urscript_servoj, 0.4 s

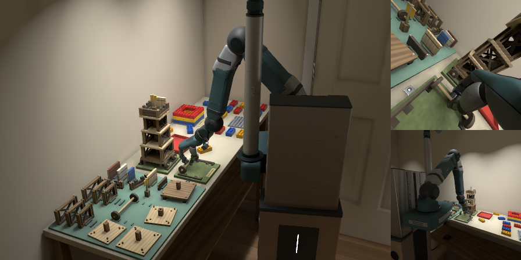R joints -72 38 131 -27 -8, 193 446 42, 9 1 -100, 20 98 3, 4, tips 15 37 125, 21 56 125, 4 55 125. Torso joints 676. Base. Camera -1282 126 931, 88 17 -44, 17 -98 -3
servoj([-1.2590, 0.6547, 2.2794, -0.4741, -0.1364])
rq_move(246)
set_thumb([0.015, 0.037, 0.125])
set_index([0.021, 0.056, 0.125])
set_middle([0.004, 0.055, 0.125])
set_torso([0.676])
set_base([0.000, 0.000, 0.0000])

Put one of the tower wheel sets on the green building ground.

servoj([-1.2589, 0.6723, 2.2739, -0.4863, -0.1363])
rq_move(255)
set_thumb([0.014, 0.045, 0.122])
set_index([0.021, 0.051, 0.123])
set_middle([0.004, 0.050, 0.123])
set_base([0.000, 0.000, 0.0002])
